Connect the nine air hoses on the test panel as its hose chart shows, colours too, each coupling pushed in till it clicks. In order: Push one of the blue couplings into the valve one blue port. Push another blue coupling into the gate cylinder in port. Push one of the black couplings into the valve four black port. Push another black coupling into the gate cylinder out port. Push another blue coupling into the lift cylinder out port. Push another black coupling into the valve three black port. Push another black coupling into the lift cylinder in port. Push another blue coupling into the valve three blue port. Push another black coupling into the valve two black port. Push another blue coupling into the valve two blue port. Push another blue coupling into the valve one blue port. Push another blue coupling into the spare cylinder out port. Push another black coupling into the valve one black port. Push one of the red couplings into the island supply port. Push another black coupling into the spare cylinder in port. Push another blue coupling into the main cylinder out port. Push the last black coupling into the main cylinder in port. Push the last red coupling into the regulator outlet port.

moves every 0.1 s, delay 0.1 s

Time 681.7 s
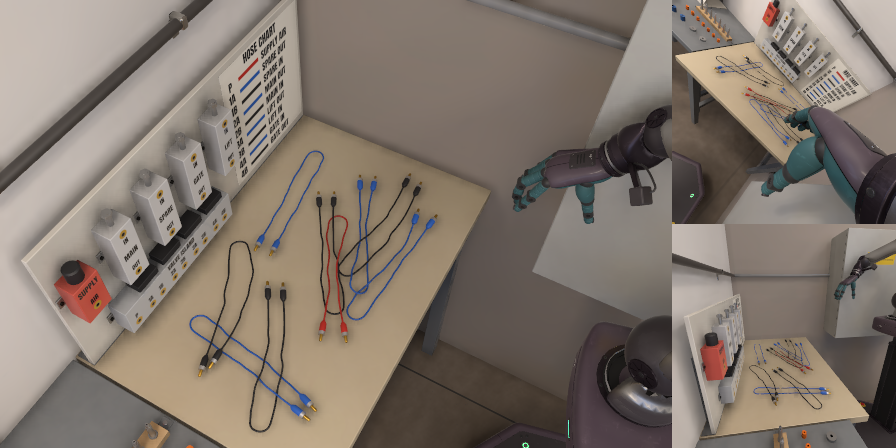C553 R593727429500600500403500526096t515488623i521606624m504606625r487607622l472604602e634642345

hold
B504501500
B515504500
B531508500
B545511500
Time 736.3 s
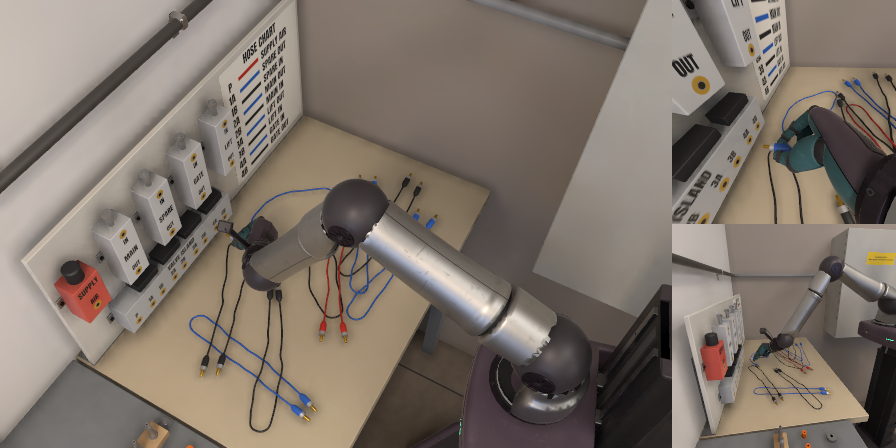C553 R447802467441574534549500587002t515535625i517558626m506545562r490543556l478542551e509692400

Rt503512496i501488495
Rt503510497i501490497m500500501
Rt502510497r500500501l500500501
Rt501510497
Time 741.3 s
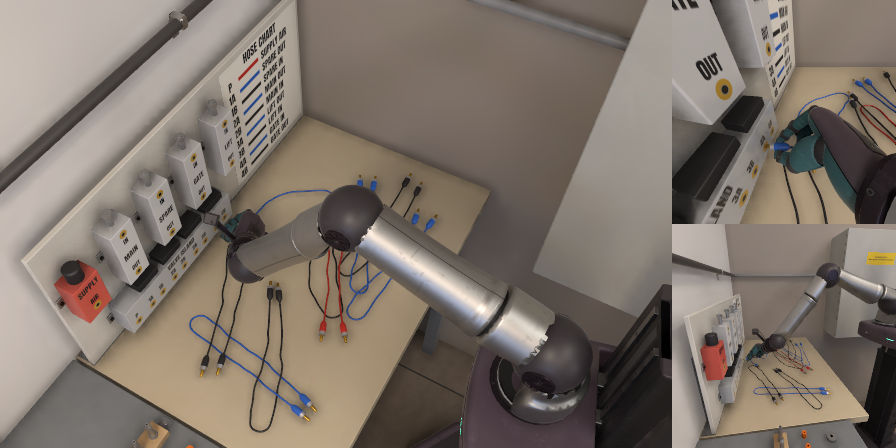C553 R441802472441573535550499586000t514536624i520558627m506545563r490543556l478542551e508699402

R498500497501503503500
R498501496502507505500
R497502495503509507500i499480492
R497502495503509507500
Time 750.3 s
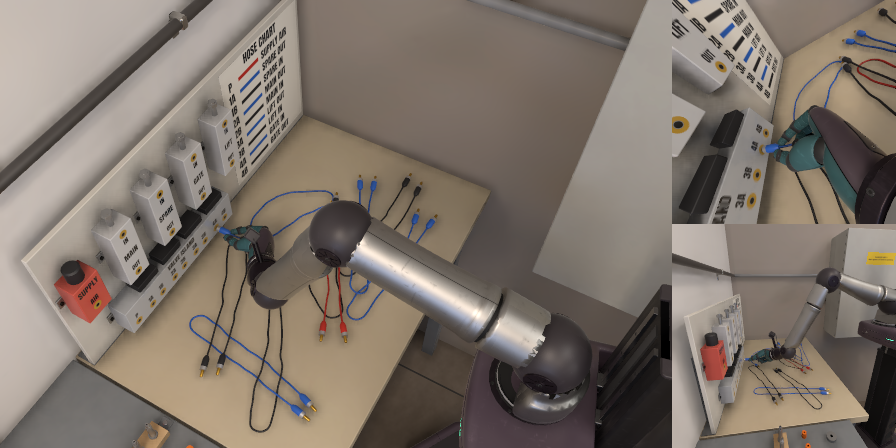C553 R444803469420538546556521580000t515537625i516557626m507543574r490540566l479539560e504703399

Rt501509497i501492497m500500498r500500497l500500498
R499499501t501514496i502488496m500500497l501500497
R498499501t501513496m500500497r500500497
R497498501m500500497r500500497l501501497
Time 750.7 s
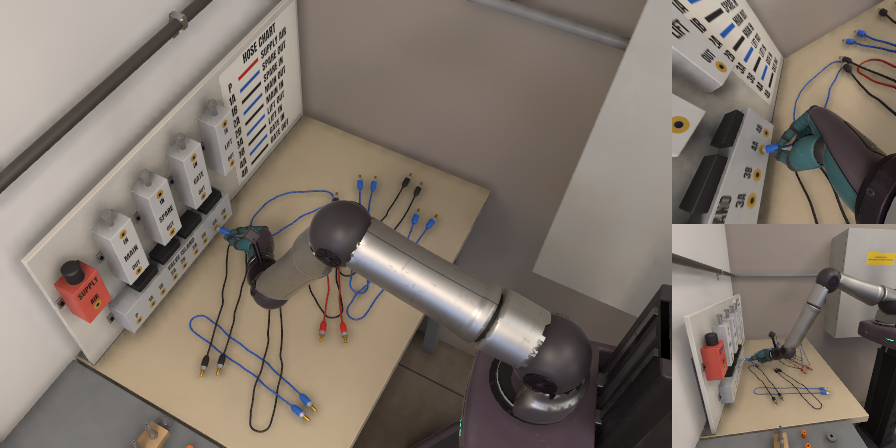C553 R443803469420538546556521580000t515539625i516556625m507543572r490540564l479539558e504703399

R495498502t502515495i503486495m500500497r500500497
R493498502t502517494i503484494m500500497r500500497l500500498
R492497503500500500500t503518493i503482493m500500497r500500497l500500498
R490497503t503520492i503480491m500500497l500500498
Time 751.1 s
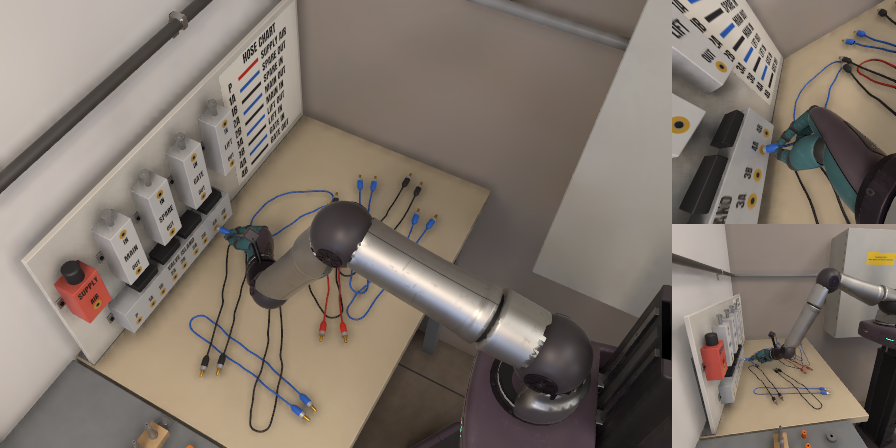C553 R443803469420539546556521580000t514540624i517556626m507543568r490540560l479540555e504704399

R489497504m500500497r500501497l500501498
R487497504m500500497l500501498
R487497505
R487497504
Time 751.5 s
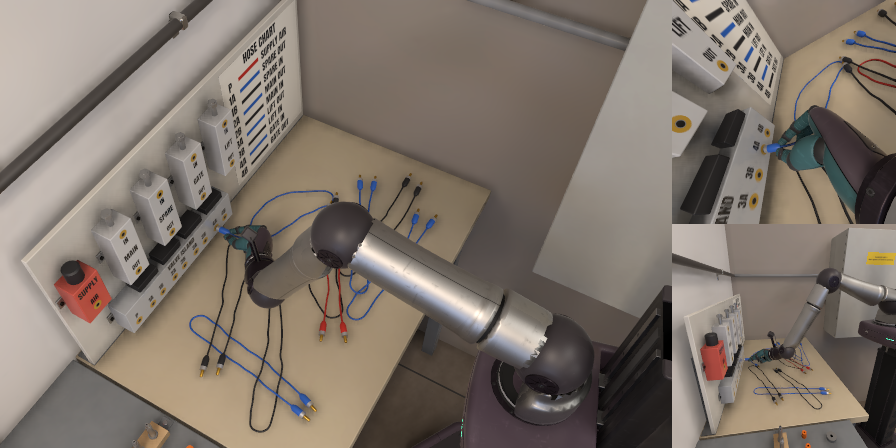C553 R442803470421539546557521580000t513541624i516557626m507543565r490541557l478541552e504704399

Rm500501498r500501499l500501499
hold
hold
R496499501t504516494i503482493m500500501r499501500
R501499500t503505498i501492497m500499505r499500503l501498502
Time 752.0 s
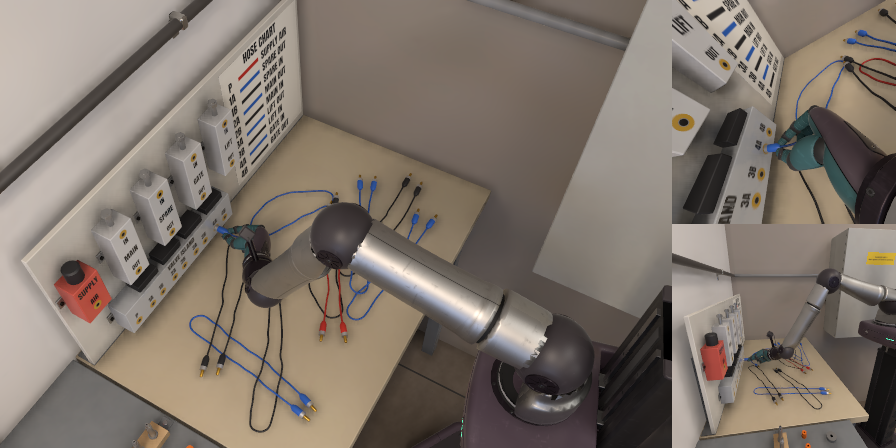C553 R442803470421539547557521579000t513541624i516557626m507545563r490542556l478542551e504704399

R503500499t503492500i500504499m499499510r500498508l501497505
R505499498t502488501i499509500l501498508
R512496493t502487500i499510500r500500504
R522491488500499498500t500492500m500500502r500500502l500500503
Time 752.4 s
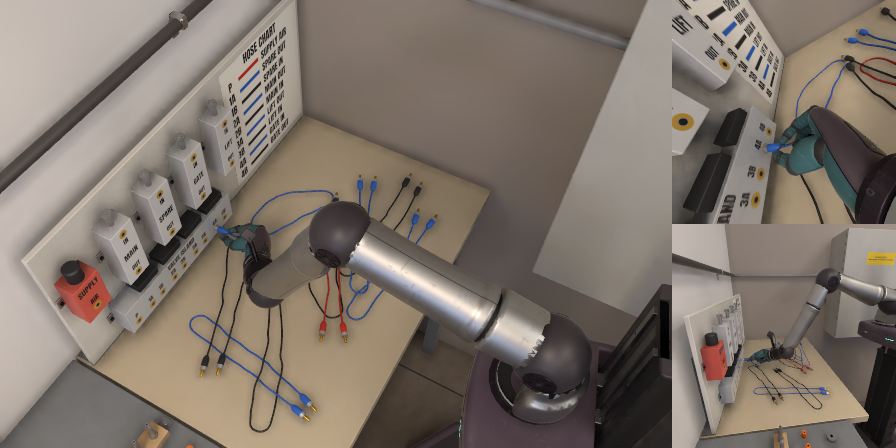C553 R442803470420539546556521580006t515532624i516562625m506543572r490540564l479539557e504704399

R532486485498497494500t500498500i499502500m500500502r500500502l500500501
R537482485497494488500
R534482490495491484500i500499500
R528483496494489481500
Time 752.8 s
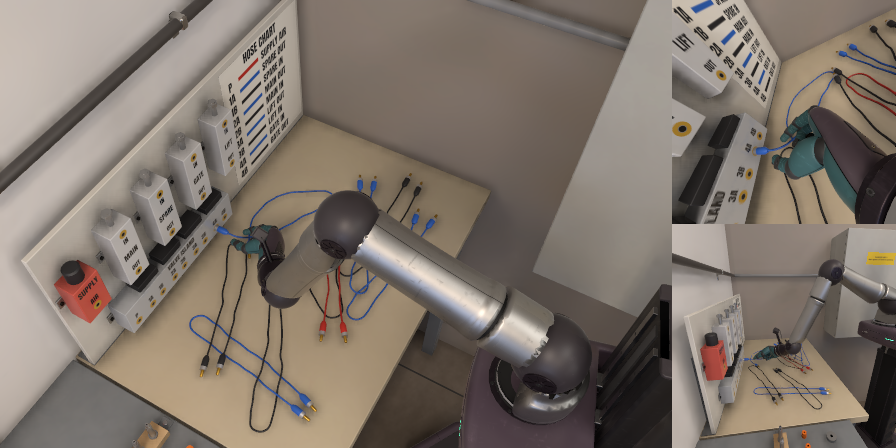C553 R451799465422545543555518582013t515527624i515567625m506543574r490540566l479539559e506696398

R526484499494488479500
R528483500496488478500
R530483500497487477500
R530483500498487478500
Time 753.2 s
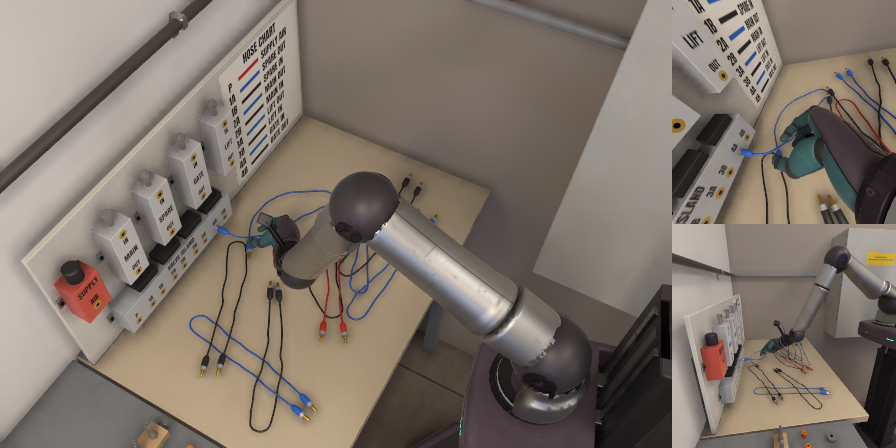C553 R460795464429564531548511587012t515528624i515566625m506543574r490540566l479539559e512684396

R525485500499487479500
R520487500499488481500
R519489499500490486500
R519491497500493490500
